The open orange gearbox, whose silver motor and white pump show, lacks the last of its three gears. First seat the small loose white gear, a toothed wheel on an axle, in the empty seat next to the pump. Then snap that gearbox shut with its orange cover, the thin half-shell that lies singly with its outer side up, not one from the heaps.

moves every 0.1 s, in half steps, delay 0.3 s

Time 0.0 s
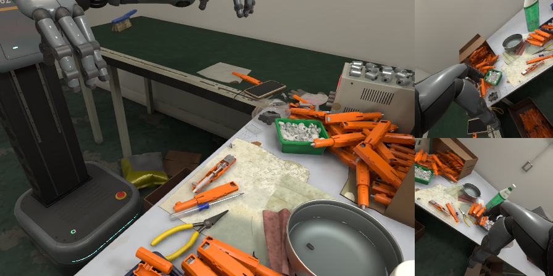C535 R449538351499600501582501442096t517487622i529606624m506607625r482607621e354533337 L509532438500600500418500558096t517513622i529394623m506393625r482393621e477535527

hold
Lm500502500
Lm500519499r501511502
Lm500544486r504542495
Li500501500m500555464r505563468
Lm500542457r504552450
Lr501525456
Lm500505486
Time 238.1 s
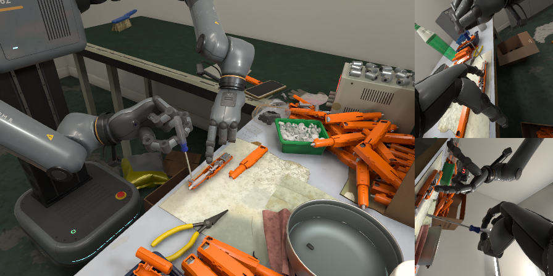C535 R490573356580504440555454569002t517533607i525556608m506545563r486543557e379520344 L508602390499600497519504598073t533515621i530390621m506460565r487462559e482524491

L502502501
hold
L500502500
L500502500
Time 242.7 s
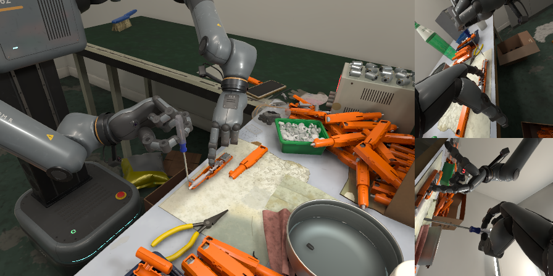C535 R490573356580504440555454569001t516533607i525556608m506545563r486543557e379520344 L509603390499600497519504598073t533514621i530390621m506460565r487462559e482525491

hold
hold
L499500502
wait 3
L498500499
hold
Rt503506498
L499500502
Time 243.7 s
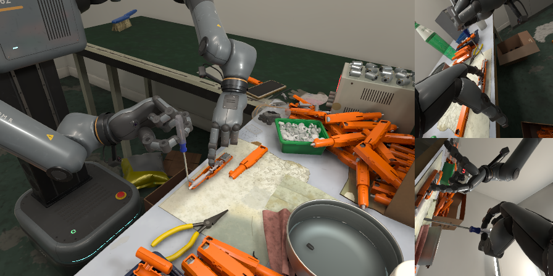C535 R490573356580504440555454569001t516533607i525556608m506545563r486543557e379520344 L509604390499600496519504598073t533514621i530390621m506460565r487462559e482525491

hold
hold
L498500499
hold
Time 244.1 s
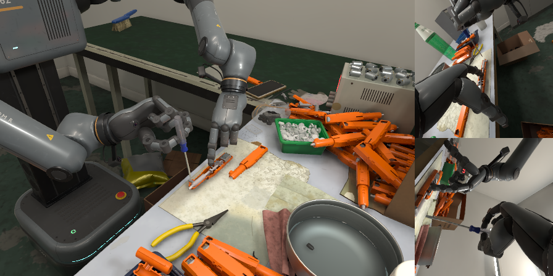C535 R490573356580504440555454569002t517533607i525556608m506545563r486543557e379520344 L509604390499600496519504598073t533514621i530390621m506460565r487462559e483525491

L500500500
hold
hold
hold
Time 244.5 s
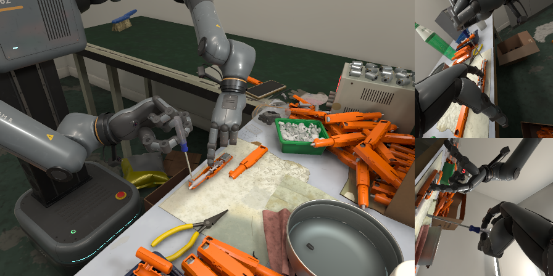C535 R490573356580504440555454569002t517533607i525556608m506545563r486543557e379520344 L509604390499600496519504598073t533514621i530390621m506460565r487462559e483525491

hold
hold
hold
hold
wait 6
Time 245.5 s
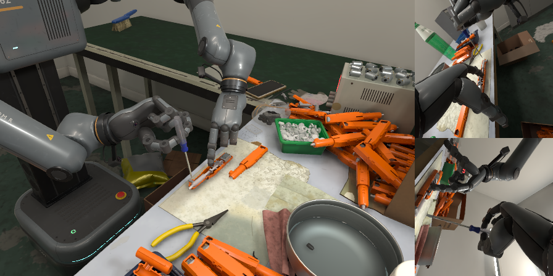C535 R490573356580504440555454569002t517533607i525556608m506545563r486543557e379520344 L509604390499600496519504598073t533514621i530390621m506460565r487462559e482525491

L497500501
hold
hold
hold
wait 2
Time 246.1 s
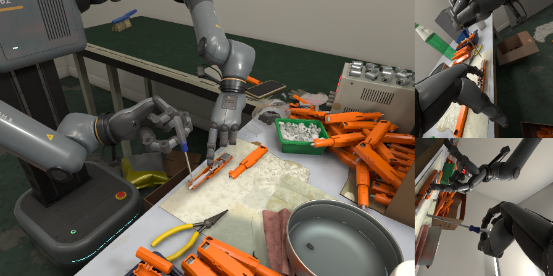C535 R490573356580504440555454569002t517533607i525556608m506545563r486543557e379520344 L508604390499600496519504598073t533514621i530390621m506460565r487462559e483525491

L499500502
hold
L498502499
hold
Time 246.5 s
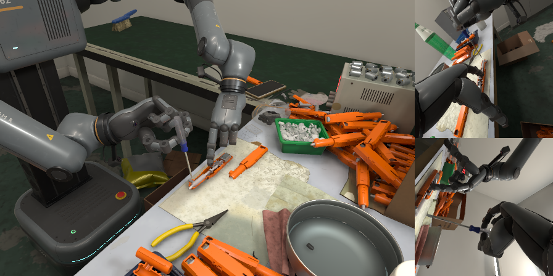C535 R490573356580504440555454569002t517533607i525556608m506545563r486543557e379520344 L508604390499600496519504598073t533514621i530390621m506460565r487462559e483525491

L500500500
hold
hold
hold
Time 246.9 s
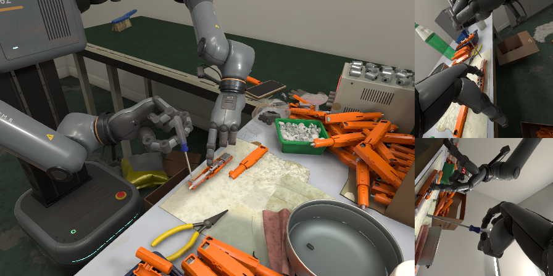C535 R490573356580504440555454569002t517533607i525556608m506545563r486543557e379520344 L508604390499600496519504598073t533514621i530390621m506460565r487462559e483525491

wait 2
L500502500
hold
L500500500
hold
